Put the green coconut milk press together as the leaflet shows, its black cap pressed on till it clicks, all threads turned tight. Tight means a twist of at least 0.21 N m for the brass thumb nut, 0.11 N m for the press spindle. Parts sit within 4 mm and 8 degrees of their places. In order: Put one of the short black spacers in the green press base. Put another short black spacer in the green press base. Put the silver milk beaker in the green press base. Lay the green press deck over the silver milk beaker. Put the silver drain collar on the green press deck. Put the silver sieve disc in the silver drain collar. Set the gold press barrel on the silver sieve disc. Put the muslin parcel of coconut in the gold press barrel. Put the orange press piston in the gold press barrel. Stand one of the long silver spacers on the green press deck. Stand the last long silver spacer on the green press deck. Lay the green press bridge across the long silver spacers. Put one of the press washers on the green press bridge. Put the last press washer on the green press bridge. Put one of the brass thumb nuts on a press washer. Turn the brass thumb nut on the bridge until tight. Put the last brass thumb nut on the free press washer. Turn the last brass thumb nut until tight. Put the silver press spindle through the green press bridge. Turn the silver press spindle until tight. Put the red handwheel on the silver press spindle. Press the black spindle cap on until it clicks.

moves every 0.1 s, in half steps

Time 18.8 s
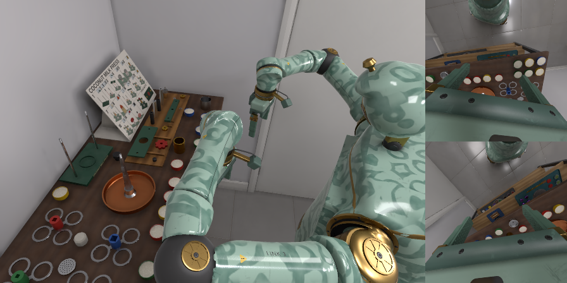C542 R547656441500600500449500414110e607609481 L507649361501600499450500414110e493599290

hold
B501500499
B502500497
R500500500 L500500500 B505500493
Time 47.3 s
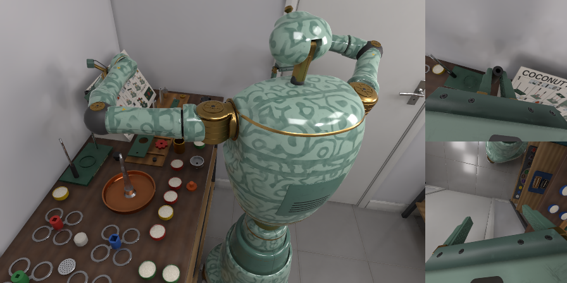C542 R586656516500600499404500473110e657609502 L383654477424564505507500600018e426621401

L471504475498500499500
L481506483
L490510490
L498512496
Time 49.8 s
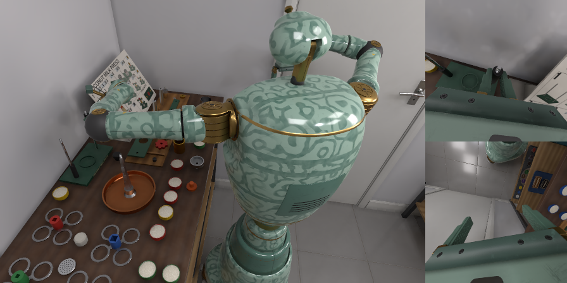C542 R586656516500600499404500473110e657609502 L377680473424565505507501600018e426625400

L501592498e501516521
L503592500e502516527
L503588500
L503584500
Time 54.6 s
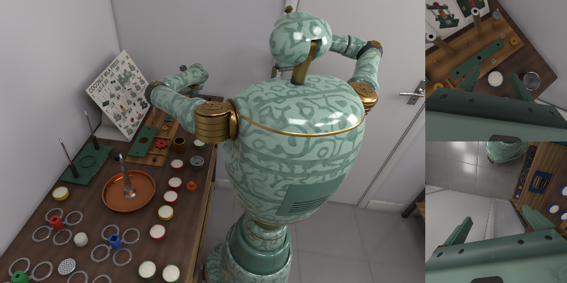C542 R586656516500600500404500473110e657609502 L473695548470584546585501553066e455636460

L588528566495524496500
L586528562495524496500
L577524554495522496500
L563520546497518498503
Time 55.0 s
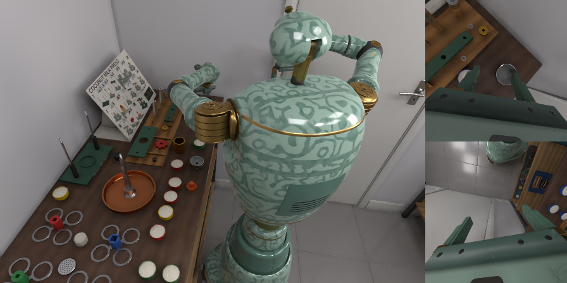C542 R586656516500600500404500473110e657609502 L493701562481587546593501537072e473640470

L544514534498514499500
L527508521498508499500
L511502509500504500500
L503500502
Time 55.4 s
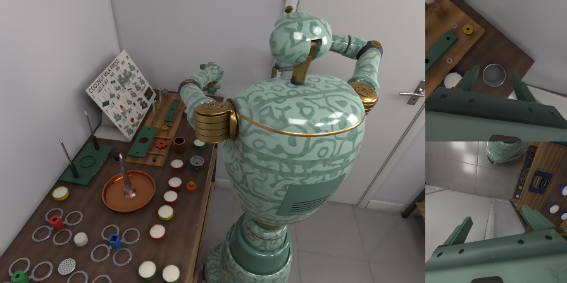C542 R586656516500600499404500473110e657609502 L499703566484587546595501531072e483641474

hold
L498500499
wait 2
L500508497
L500518497
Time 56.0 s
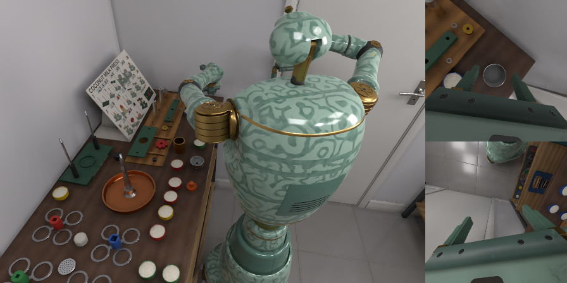C542 R586656516500600499404500473110e657609502 L498704566484587546595501532072e483641474

L502532497501498498500
L502542497
L500542497
L498534499502500501500
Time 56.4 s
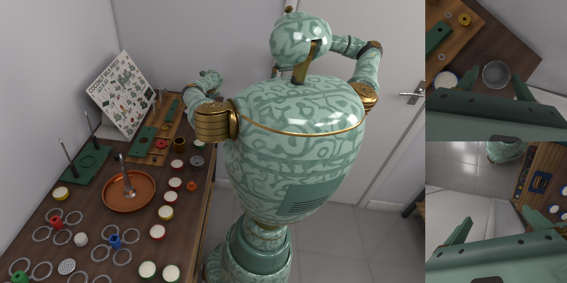C542 R586656516500600499404500473110e657609502 L499713566484587547595500532072e486645473

L500520500
L501510498
hold
hold
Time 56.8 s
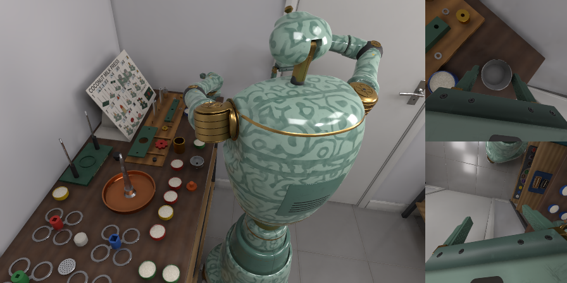C542 R586656516500600499404500473110e657609502 L499715565484587547595500532072e488647473

L498498499500500500480
hold
hold
L500498500
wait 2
